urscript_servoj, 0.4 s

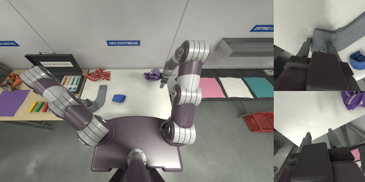R joints 5 50 -12 113 0 28 -75, 471 -226 1013, 1 0 -100, 94 -35 1, 60. L joints 51 65 -6 124 -60 -12 50, 302 421 881, 17 -7 -98, 64 -75 16, 58. Torso joints 829. Base. Head 0 60. Camera 10 2 1688, 50 0 -87, 0 -100 0
servoj([0.0923, 0.8765, -0.2103, 1.9721, 0.0004, 0.4925, -1.3104]) # right
rq_move(92) # right
servoj([0.8831, 1.1285, -0.1050, 2.1658, -1.0500, -0.2034, 0.8779]) # left
rq_move(97) # left
set_torso([0.829])
set_base([0.000, 0.000, 0.0000])
set_head([0.0003, 1.0477])

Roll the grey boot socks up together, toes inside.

servoj([0.0916, 0.8769, -0.2106, 1.9712, -0.0005, 0.4935, -1.3089]) # right
servoj([0.8867, 1.1419, -0.1090, 2.1583, -1.0793, -0.2102, 0.9026]) # left
set_base([0.000, 0.000, 0.0001])
